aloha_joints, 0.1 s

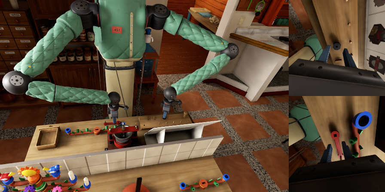R joints 64 39 -117 125 -134 70 12, 421 -94 42, 0 0 -100, 100 -4 0, 32. L joints 63 63 -112 128 48 -64 -39, 441 283 69, 0 -1 -100, 89 -46 0, 42. Torso joints 888. Base. Camera 1236 -127 975, -73 21 -65, 21 97 9
[1.098, 1.092, -1.955, 2.233, 0.833, -1.121, -0.682, 0.38, 1.113, 0.673, -2.038, 2.174, -2.346, 1.230, 0.201, 0.29, 0.888, 0.000, 0.000, 0.000]

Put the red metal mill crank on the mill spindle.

[1.098, 1.092, -1.955, 2.233, 0.833, -1.121, -0.682, 0.38, 1.106, 0.674, -2.038, 2.168, -2.354, 1.222, 0.203, 0.29, 0.888, 0.000, 0.000, 0.000]
